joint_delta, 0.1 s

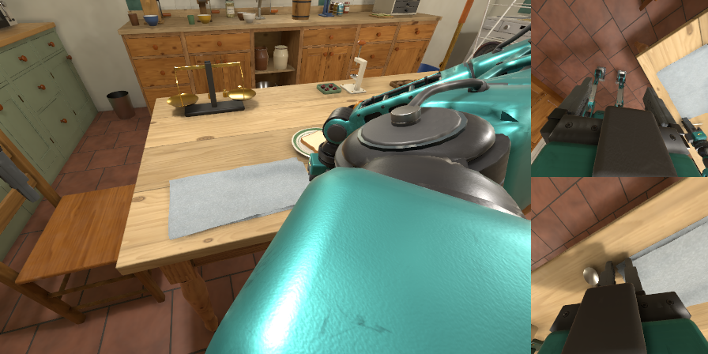R joints 67 123 -103 124 82 -55 -115, 157 -502 13, 1 0 -100, 89 46 1, 21. L joints 103 5 -86 76 102 -98 73, 451 -42 242, 0 0 -100, 0 -100 0, 94. Torso joints 136. Camera 82 -72 447, 37 -65 -67, -87 -50 0

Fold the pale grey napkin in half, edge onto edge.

R496518529510517475499506 L500501500501500500500500
